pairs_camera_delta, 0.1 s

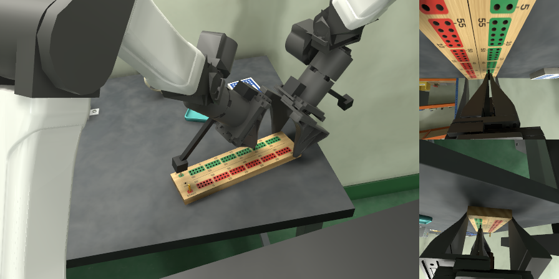R 156 5 706, -54 78 31, 43 58 -69, 70. L 81 8 683, 65 24 72, -53 -54 66, 3. Camera 502, -8 -74 -67

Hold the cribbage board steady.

R: position x=+0 y=+0 z=+1 rotation rx=+0.3 ry=-0.4 rz=-0.1 grip=+5 | L: grip=+27
